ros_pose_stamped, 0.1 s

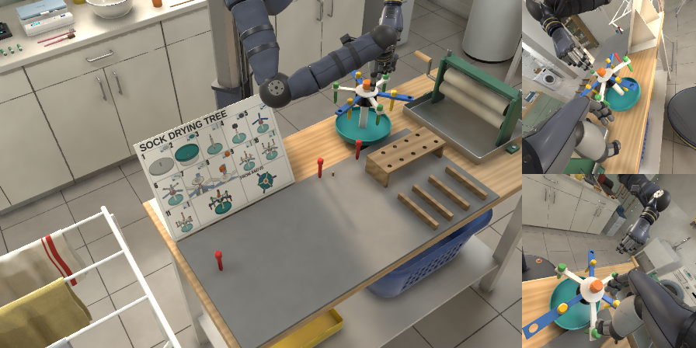R 443 -106 1100, 0 -4 -100, -9 99 -4, 52, tips 15 13 124, 24 80 125, 7 80 125, -10 40 65, -21 38 59. L 405 158 1062, 0 0 -100, -20 98 0, 35, tips 15 -22 124, 23 -72 125, 6 -72 125, -10 -40 66, -21 -39 60. Base. Camera 685 -1386 1984, -32 63 -71, 91 41 -5
right_pose: {position: {x: 0.4430, y: -0.1063, z: 1.0996}, orientation: {x: 0.047, y: -0.999, z: 0.022, w: 0.001}}
right_gripper: {position: 0.0516}
right_thumb: {thumb_x: 0.0151, thumb_y: 0.0133, thumb_z: 0.1241}
right_index: {index_x: 0.0241, index_y: 0.0798, index_z: 0.1254}
right_middle: {middle_x: 0.0067, middle_y: 0.0801, middle_z: 0.1253}
right_ring: {ring_x: -0.0102, ring_y: 0.0400, ring_z: 0.0652}
right_little: {little_x: -0.0209, little_y: 0.0384, little_z: 0.0585}
left_pose: {position: {x: 0.4046, y: 0.1575, z: 1.0616}, orientation: {x: 0.099, y: -0.995, z: 0.001, w: 0.000}}
left_gripper: {position: 0.0351}
left_thumb: {thumb_x: 0.0148, thumb_y: -0.0217, thumb_z: 0.1242}
left_index: {index_x: 0.0234, index_y: -0.0716, index_z: 0.1254}
left_middle: {middle_x: 0.0058, middle_y: -0.0720, middle_z: 0.1253}
left_ring: {ring_x: -0.0098, ring_y: -0.0400, ring_z: 0.0658}
left_little: {little_x: -0.0211, little_y: -0.0388, little_z: 0.0597}
base: {forward: 0.0000, left: 0.0000, turn_left: 0.000}

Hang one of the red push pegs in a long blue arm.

right_pose: {position: {x: 0.4499, y: -0.1694, z: 1.1025}, orientation: {x: -0.058, y: -0.998, z: 0.002, w: 0.004}}
right_thumb: {thumb_x: 0.0151, thumb_y: 0.0132, thumb_z: 0.1241}
right_index: {index_x: 0.0241, index_y: 0.0800, index_z: 0.1254}
right_middle: {middle_x: 0.0067, middle_y: 0.0802, middle_z: 0.1253}
right_ring: {ring_x: -0.0103, ring_y: 0.0401, ring_z: 0.0655}
right_little: {little_x: -0.0210, little_y: 0.0393, little_z: 0.0593}
left_pose: {position: {x: 0.4045, y: 0.1586, z: 1.0615}, orientation: {x: 0.099, y: -0.995, z: 0.001, w: 0.000}}
left_thumb: {thumb_x: 0.0145, thumb_y: -0.0214, thumb_z: 0.1242}
left_index: {index_x: 0.0234, index_y: -0.0718, index_z: 0.1254}
left_ring: {ring_x: -0.0098, ring_y: -0.0400, ring_z: 0.0656}
left_little: {little_x: -0.0209, little_y: -0.0387, little_z: 0.0598}
base: {forward: 0.0000, left: -0.0001, turn_left: 0.000}
